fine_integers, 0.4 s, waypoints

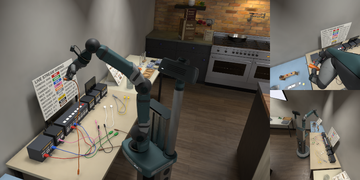R 423 -181 1519, 63 31 -71, -1 -91 -40, 1, tips 17 35 106, 19 55 107, 6 46 62. Base. Camera 752 862 2043, -53 -70 -48, -81 58 3
42307,-18096,151862,-25899,2097,-9144,53,1741,3468,10574,1880,5487,10720,648,4556,6216,0,0,0

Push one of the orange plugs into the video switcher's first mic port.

37351,-26608,140814,-25550,6125,-7626,0,1936,4740,9901,2175,4185,9849,649,4559,6211,24,-1,4
